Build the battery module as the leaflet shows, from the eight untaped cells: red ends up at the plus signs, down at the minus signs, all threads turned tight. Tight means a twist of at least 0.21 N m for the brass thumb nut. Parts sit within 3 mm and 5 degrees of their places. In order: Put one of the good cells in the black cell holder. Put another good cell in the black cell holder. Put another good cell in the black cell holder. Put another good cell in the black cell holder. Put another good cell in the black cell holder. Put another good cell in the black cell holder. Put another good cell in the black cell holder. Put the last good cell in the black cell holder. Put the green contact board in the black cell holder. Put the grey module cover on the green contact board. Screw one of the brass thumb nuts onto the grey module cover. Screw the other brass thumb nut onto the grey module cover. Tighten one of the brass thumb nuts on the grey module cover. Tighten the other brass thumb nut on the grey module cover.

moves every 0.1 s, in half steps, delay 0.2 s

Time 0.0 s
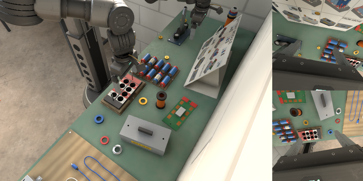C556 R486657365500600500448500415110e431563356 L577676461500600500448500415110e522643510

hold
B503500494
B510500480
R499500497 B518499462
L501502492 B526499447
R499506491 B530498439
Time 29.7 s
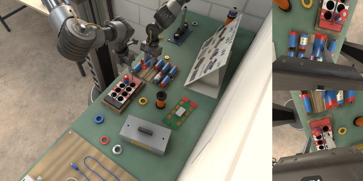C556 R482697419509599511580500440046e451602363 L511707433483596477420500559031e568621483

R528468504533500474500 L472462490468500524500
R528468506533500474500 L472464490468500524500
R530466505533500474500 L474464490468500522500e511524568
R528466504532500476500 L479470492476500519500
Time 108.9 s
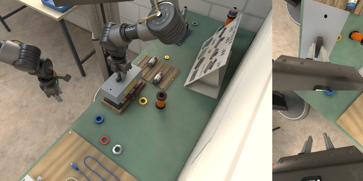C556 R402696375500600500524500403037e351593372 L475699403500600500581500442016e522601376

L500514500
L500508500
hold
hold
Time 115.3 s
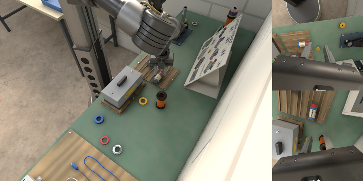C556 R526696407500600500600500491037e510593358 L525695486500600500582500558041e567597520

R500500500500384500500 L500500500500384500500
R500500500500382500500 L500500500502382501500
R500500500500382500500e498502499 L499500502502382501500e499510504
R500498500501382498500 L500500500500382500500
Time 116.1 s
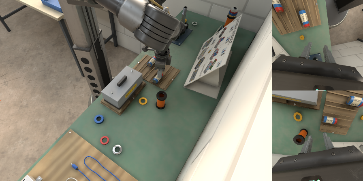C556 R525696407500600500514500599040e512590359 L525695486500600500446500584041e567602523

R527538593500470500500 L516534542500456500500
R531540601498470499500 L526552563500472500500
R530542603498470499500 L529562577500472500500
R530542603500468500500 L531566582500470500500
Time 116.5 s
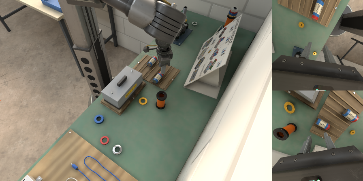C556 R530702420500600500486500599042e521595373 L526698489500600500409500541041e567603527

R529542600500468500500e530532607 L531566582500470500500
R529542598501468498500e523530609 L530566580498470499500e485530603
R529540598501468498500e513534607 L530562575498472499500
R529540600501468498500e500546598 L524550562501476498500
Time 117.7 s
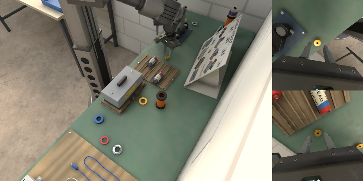C556 R544723469500600500438500578042e527617423 L538723520500600500400500502041e562616564

hold
hold
R499522502 L499520504
R499542504 L500540506
R499550504e478538519 L498550506
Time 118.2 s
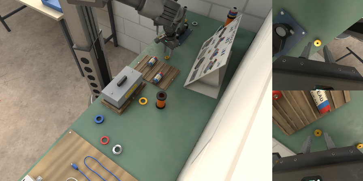C556 R544723469500600500438500578042e527618422 L538723520500600500400500503041e562616564

R499542502e478538513 L499542502
R500526500e485526507 L498526499
R500510500
L501500498
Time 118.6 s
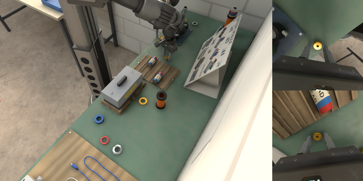C556 R544732470500600500438500578042e523624426 L538732521500600500400500503041e560621564

R498500499500500500460 L500500500500500500460
R500498500500500500460
R500498500500500500460
R500500500500500500465
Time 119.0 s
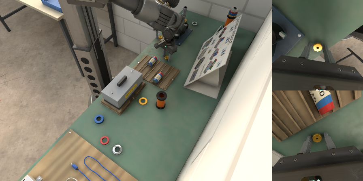C556 R544733469500600500438500578042e522626426 L538733520500600500400500503029e559622564

hold
hold
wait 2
R500484500 L500478500
R500464500 L500452500
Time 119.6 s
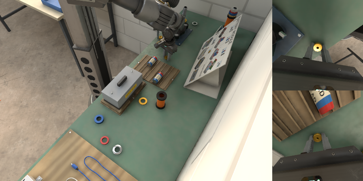C556 R544733470500600500438500578027e522626426 L538733521500600500400500503027e559622564

R500442500 L500424500
R498432499 L500410500e526444505
R499434497 L500414500e525444501
R500446500 L500432500e520454499
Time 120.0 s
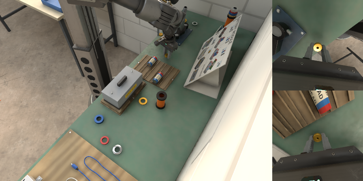C556 R544726470500600500438500578027e524622423 L538724521500600500400500503027e561617566

R501468498 L500464500
L500486500
hold
R499500502 L500500500
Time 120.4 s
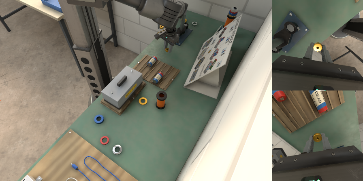C556 R544715469500600500438500578027e528616419 L538710520500600500400500503027e565608566

hold
hold
hold
R500502500 L498502499
hold
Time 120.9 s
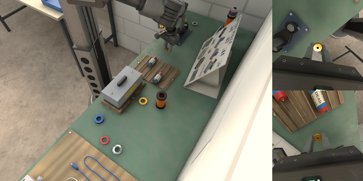C556 R544715470500600500438500578027e528616420 L538710521500600500400500503027e565608566

hold
hold
B499500497
B497500487
B493500472
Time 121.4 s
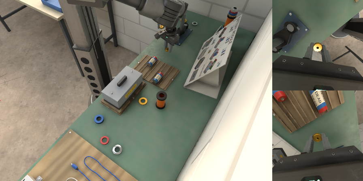C556 R544716470500600500438500578027e528616420 L538711521500600500400500503027e565608566

R497498497 L499496497 B489500456
B486501443
B484501434
L497498497 B482501428
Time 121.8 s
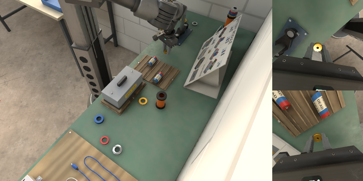C556 R540716463500600500443500582027e520616415 L538711515500600500400500510027e568608558

B481501426
R499498502 B481501424
B482501427
B484501435
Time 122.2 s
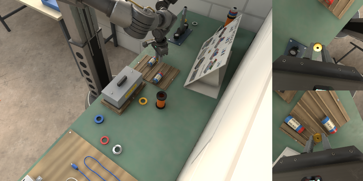C556 R526716447500600500461500592027e497616403 L534710497500600500404500530027e573608534

L500500500 B487501445
B490501457
B493500472
R503500503 L503500503 B496500487
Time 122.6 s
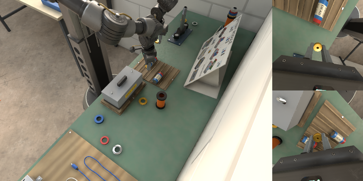C556 R508715433500600500481500598027e469616396 L527710481500600500413500549027e572608507

R503502503 L502502505
L501502503
hold
hold
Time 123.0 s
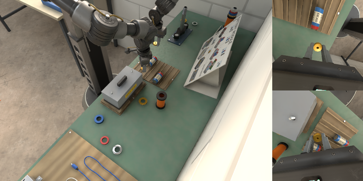C556 R505715432500600500485500599027e466616396 L525710479500600500415500552027e572608505

hold
hold
hold
hold
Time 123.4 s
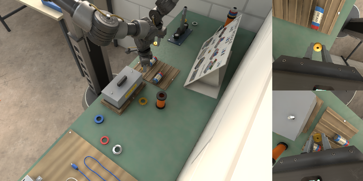C556 R505716432500600500485500599027e466616396 L525711479500600500414500552027e572608505

R500498500500454500500 L503472491500494500500
R500494500500414500500 L505444481500488500500
R500472500500422500500 L509420469500484500500
R498450499500454500500 L511408464500480500500
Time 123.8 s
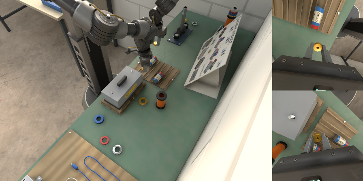C556 R505716432500600500474500597027e467615396 L526709478500600500414500551027e572607504

R496426499500466500500 L513398460500478500500e509416469
R494416493502466501500 L514402456502476501500e506412468
R485422482502462501500 L520416439502474501500
R472442466499462502500 L524436419502474501500
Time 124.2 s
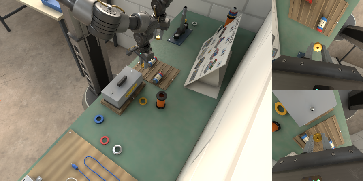C556 R505707432500600500436501577027e470606394 L528691472500600499408500539027e575594500

R459466450499462502500 L520466405501474498500
R447482436500462500500 L508486398500474500500
R439494424502462501500 L476498404500474500500
R436498421502462501500 L440500414500476500500
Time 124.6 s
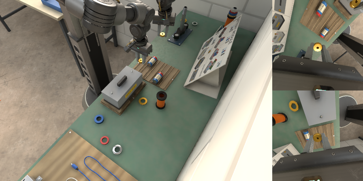C556 R500694426500600499418500557027e467594385 L533677457500600500402500521027e573581492

R437500423500462500500 L418502429499476497500e440508409
R434500424500462500500 L409502434498476499500
R434498424500462500500 L409512440498476499500
R435498422500462500500 L410526443500476500500
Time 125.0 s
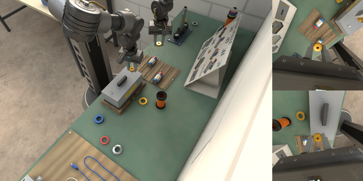C556 R486694408500600500404500529027e452589368 L521678437500600500400500501027e560583471

R437500423499462502500 L418542446500476500500
R439500424499462502500 L421552447499478502500
R440500426500464500500e431476462 L428560452498478499500e424550452
R444502432500466500500 L435562457498480499500e425546459
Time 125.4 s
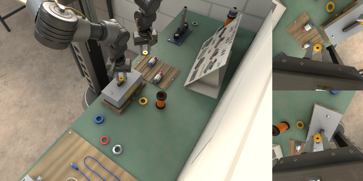C556 R474693394500600500400500506027e441586359 L505682426500600501401500485027e549589460

R463514456500472500500 L451552467498484499500
R480526480499480502500 L465538479497488501500
R495522496500488500500 L483522489
R502508501 L495510496500498500500
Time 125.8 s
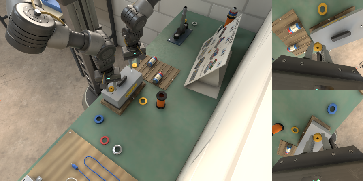C556 R463695381500600500402500482027e429583353 L492694417500600501404500472027e534599452

L500502500500498500500
hold
hold
R500500500
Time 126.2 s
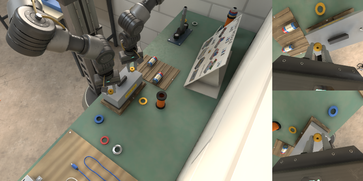C556 R463697380500600500403500477027e428585353 L489698416500600500405500468027e531602451

hold
hold
hold
L502498501
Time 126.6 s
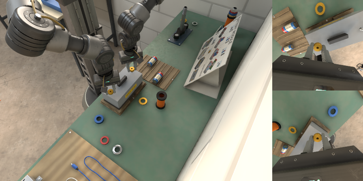C556 R463698380500600500403500477027e428585353 L489698416500600500405500468027e531602451

hold
L502500501
hold
hold
hold
